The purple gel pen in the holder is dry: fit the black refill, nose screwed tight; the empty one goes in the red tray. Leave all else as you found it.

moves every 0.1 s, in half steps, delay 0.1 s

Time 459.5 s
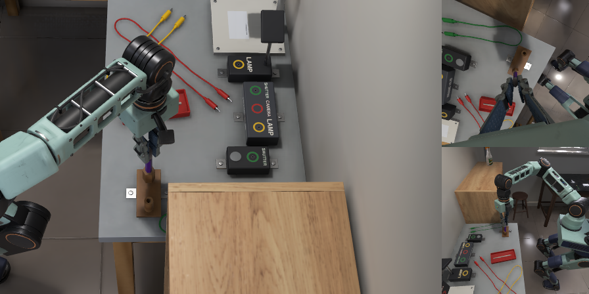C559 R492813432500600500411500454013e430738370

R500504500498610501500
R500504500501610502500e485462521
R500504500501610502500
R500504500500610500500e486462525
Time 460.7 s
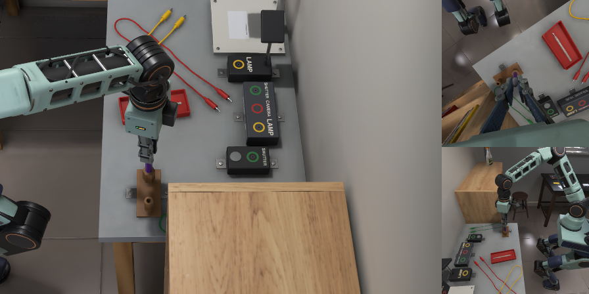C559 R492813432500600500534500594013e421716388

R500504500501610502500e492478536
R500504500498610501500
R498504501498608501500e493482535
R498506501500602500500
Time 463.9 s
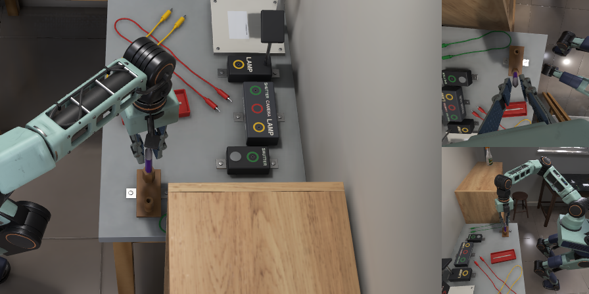C559 R492813431500600500411500454024e430739370

R500500500502390499500e515538486
R501500502500394497500
R500502500499398498500e513536490
R500500500500418500500
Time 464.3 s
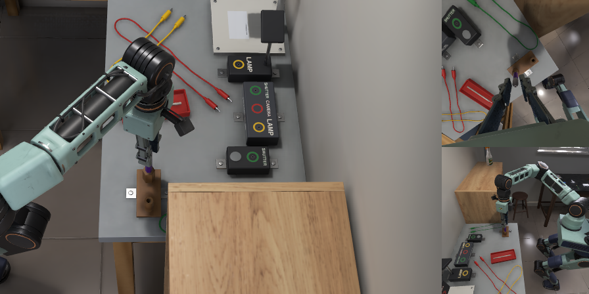C559 R492813431500600500473500404024e433747367

R500500500500444500500
R500500500500470500500
R498500501500490500500
R500500500
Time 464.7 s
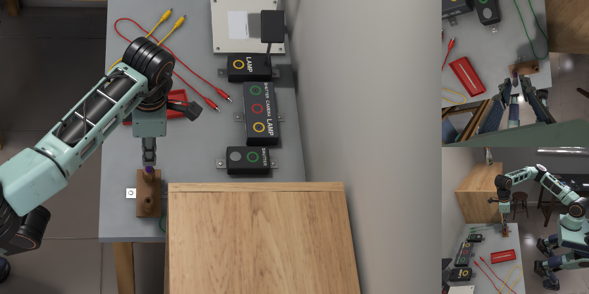C559 R492813432500600500509500400024e434751366

R500500500500500500476
hold
R500500500
hold
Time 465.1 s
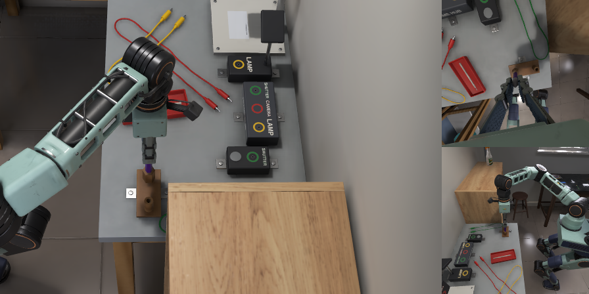C559 R492813432500600500509500400014e434751366

hold
hold
R500500500500506500500
R500500500500536500500
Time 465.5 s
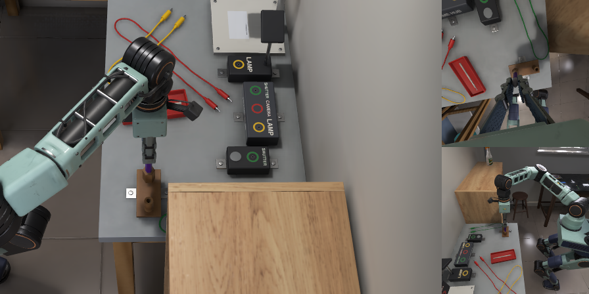C559 R492813432500600500508500400014e434751366

R500500500500568500500e494482505
R500500500500590500500
R500500500500604500500e489468508
R500500500500610500500
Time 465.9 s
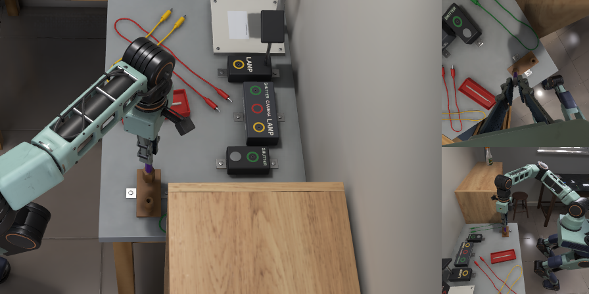C559 R492813431500600500455500410014e433747367

R500500500501610502500e487464512
R500500500501612502500
R500500500498610501500e488464517
R498500501498608501500
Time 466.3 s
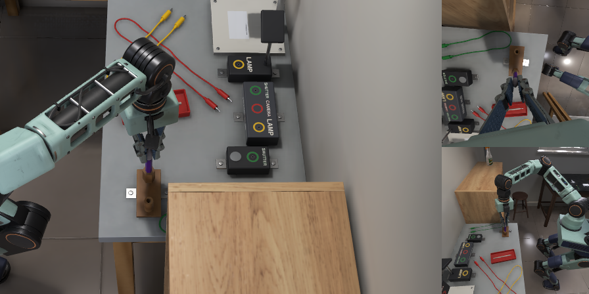C559 R492813431500600500404500473014e430739370

R498500501500610500500e485462521
R500500500501610502500
R500500500501610502500
R500500500500610500500e486464528
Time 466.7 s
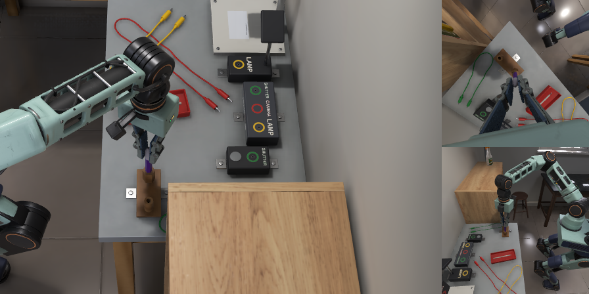C559 R492813431500600500415500553014e426730375

R498500501500612500500
R500500500501608502500
R500502500501610502500e488466534
R500502500500610500500
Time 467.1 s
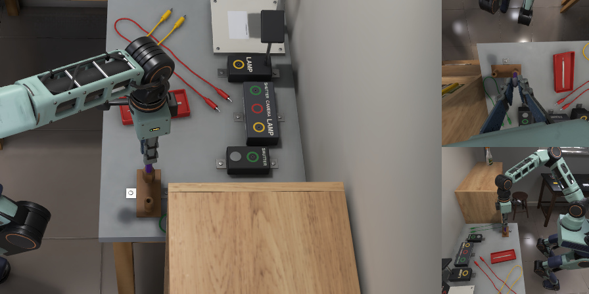C559 R492813431500600500482500598014e423722382

R500502500500610500500e489470536
R500502500500610500500
R500502500500610500500e489476536
R500502500500610500500
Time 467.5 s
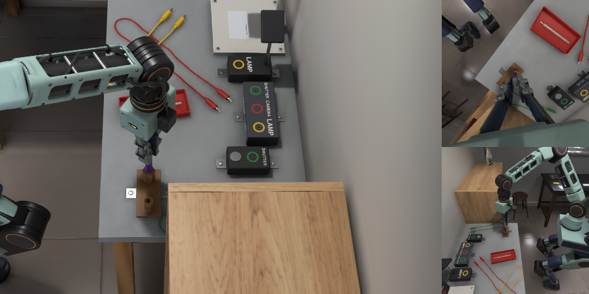C559 R492813431500600500561500580014e420715390

R500502500500610500500
R500502500500606500500e493482535
R500502500500602500500
R500502500500582500500
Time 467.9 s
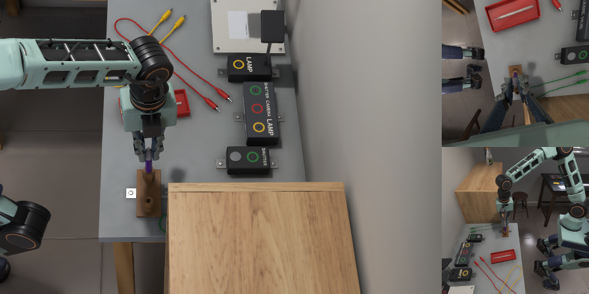C559 R492813432500600500599500510014e418710398

R500502500500558500511
R500502500500530500500
hold
R500502500500500500500
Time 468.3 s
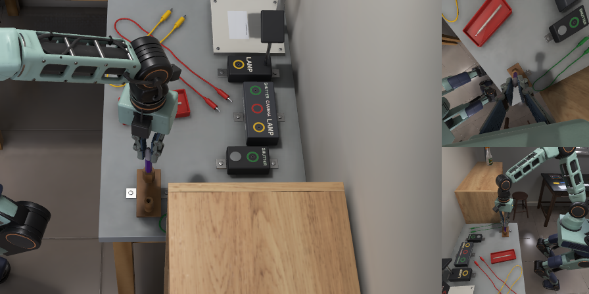C559 R492813432500600500597500474014e417708403

hold
hold
hold
hold
R500500500500466500500e505506484
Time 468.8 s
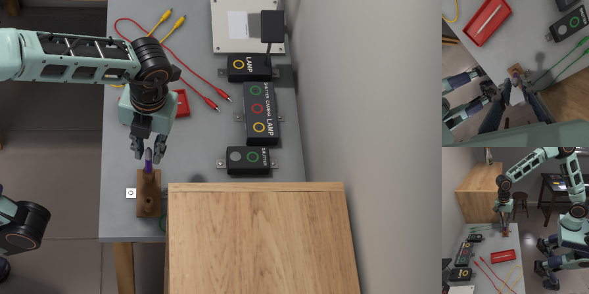C559 R492813432500600500597500474025e417708403

R500500500500428500500
R500500497500406500500
R500500500500394500500e508520464
R500500500500392500500
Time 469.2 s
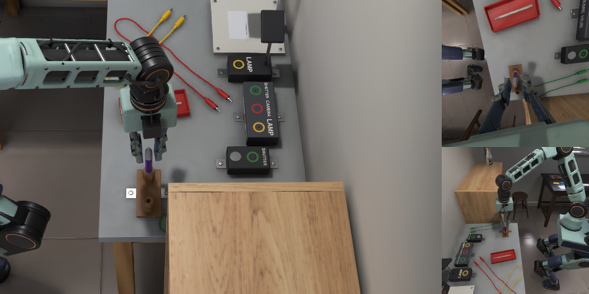C559 R492813432500600500592500539025e419711396

R500500500502392499500e510524460
R501500502502390499500
R500500500500390500500e513530460
R500500500500390500500
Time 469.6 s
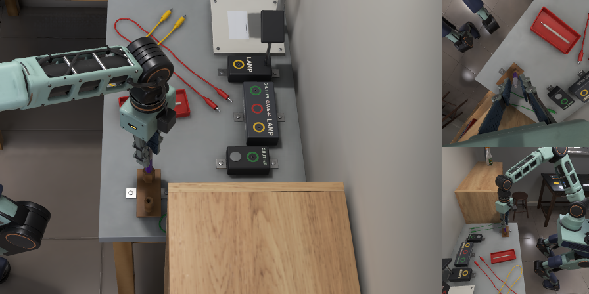C559 R492813432500600500543500590025e420715390

R500500500500390500500e516534461
R500500500500390500500
R500500500500390500500e517538465
R500500500500390500500
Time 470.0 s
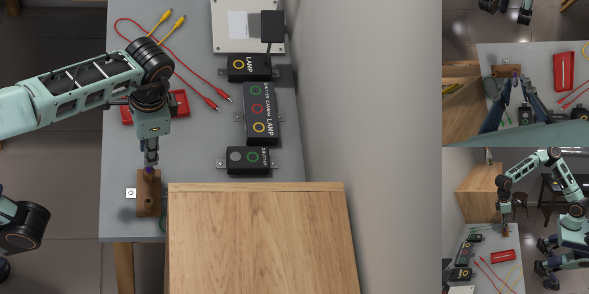C559 R492813431500600500462500593025e423722381

R500500500500390500500e516540468
R500500500500390500500
R500502500500392500500e515542474
R501502502502390499500
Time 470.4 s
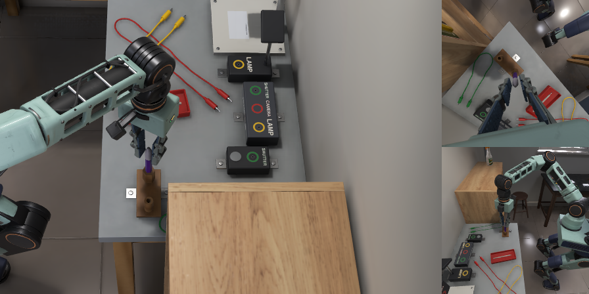C559 R492813431500600500403500525025e428733373

R500500500502390499500e515540479
R500500500499390498500
R500500500499390498500e516540485
R498500501500392500500
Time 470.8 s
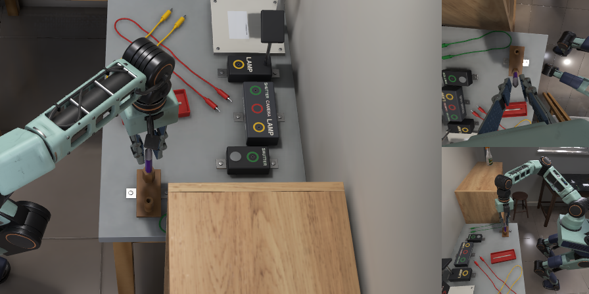C559 R492813431500600500411500454025e430739370

R500500500500390500500e516540488
R501500502500392500500
R501502502500398500500
R500500500499418498500e508524494
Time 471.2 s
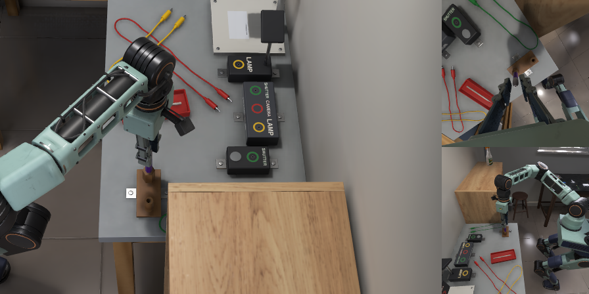C559 R492813432499600500473500404025e433748367

R500500500500442500500
R500500500500470500500
R500500500
hold
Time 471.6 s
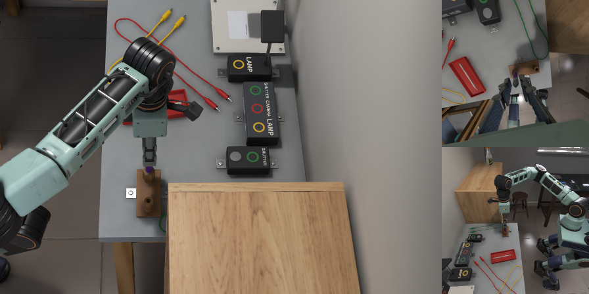C559 R492813432500600500509500400025e435751366

R500500500500500500476
hold
hold
hold
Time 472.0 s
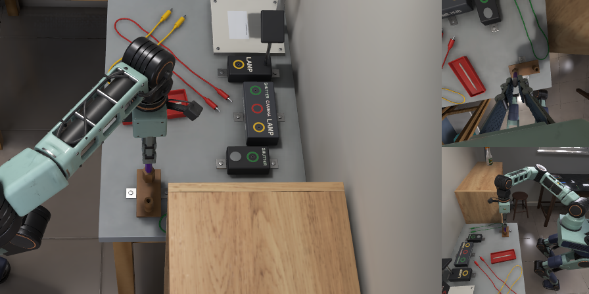C559 R492813432500600500509500400014e434751366

hold
hold
R500500500500506500500
R500500500500536500500e497494500
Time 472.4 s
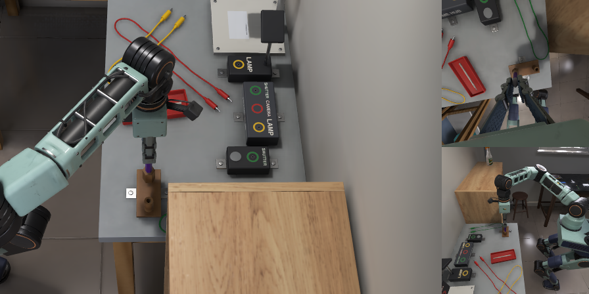C559 R492813432500600500507500400013e434751366

R500500500500568500500
R500500500500592500500
R500500500500604500500e489468508
R500500500501608502500
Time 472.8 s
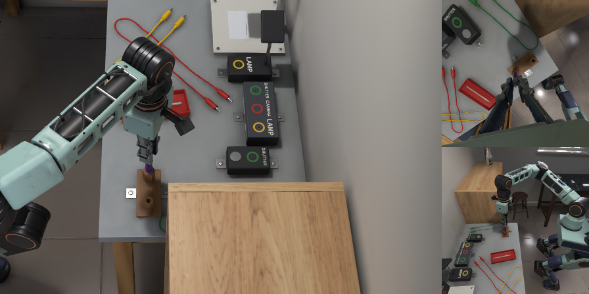C559 R492813432500600500455500411013e433747367

R500500500501610502500e487466512
R500500500500610500500
R500500500498608501500e488464517
R498502501501610502500
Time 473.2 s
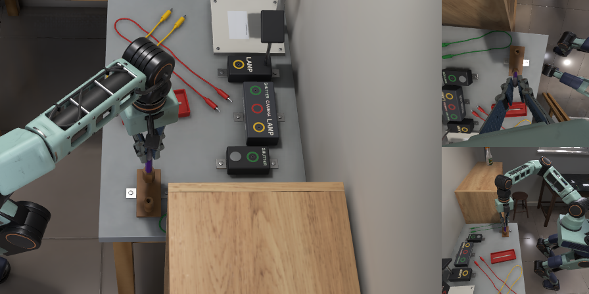C559 R492813431500600500402500483013e429737371

R500502500501610502500e485462521
R500502500500612500500
R500502500498612501500e487462527
R500502500501610502500
